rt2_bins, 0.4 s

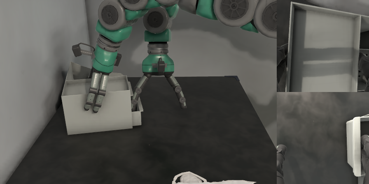R 760 -83 37, 0 28 -96, 97 24 7, 126, tips 0 -75 145, 12 74 147, -12 74 147. L 937 -32 98, 41 -9 -91, 26 -94 21, 112, tips 0 67 146, 12 -60 147, -12 -63 147. Camera 689 699 441, 15 -90 -42, -99 -14 -5

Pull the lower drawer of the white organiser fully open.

0 124 127 126 128 128 128 33 128 138 128 128 118 128 128 118 128 129 128 127 128 128 128 72 128 108 129 128 145 129 128 145 130
